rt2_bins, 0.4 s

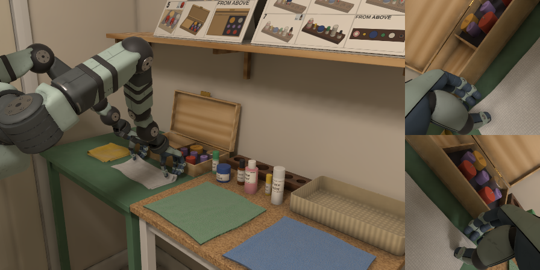R 568 -193 816, 0 0 -100, 97 -24 0, 22, tips 13 21 104, 18 57 106, 4 56 105, -12 58 103. L 624 1 815, 1 -1 -100, -96 29 -1, 22, tips 13 -22 104, 18 -56 106, 3 -56 106, -12 -56 103. Base. Camera -359 -899 1339, 81 50 -32, 53 -85 1

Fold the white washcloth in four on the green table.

0 127 129 144 128 128 128 159 128 129 127 128 127 128 128 128 128 129 128 128 127 128 139 128 128 128 157 127 128 128 128 129 127 128 128 128 129 125 128 128 128 128
